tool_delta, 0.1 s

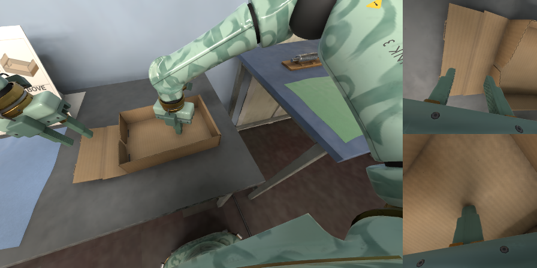R -80 383 292, 0 100 0, 98 0 -22, 0. L -334 299 204, 20 98 6, 92 -21 32, 47. Base. Head -17 54. Camera 398, 0 81 58, 100 0 0

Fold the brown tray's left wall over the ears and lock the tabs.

R499500510500499500500 L501476505496500500488
